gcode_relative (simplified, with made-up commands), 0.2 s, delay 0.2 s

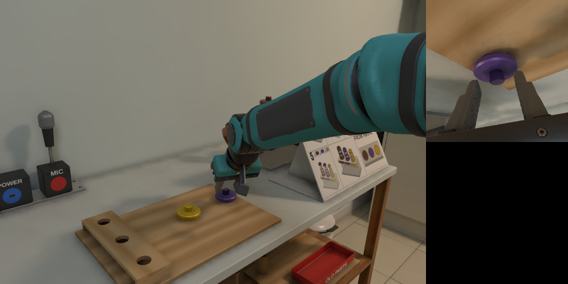R 516 -369 870, 44 -36 -82, 63 78 0, 41. Camera 114 316 1249, 52 -79 -31, -83 -56 2

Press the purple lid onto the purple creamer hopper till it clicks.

G4 P0
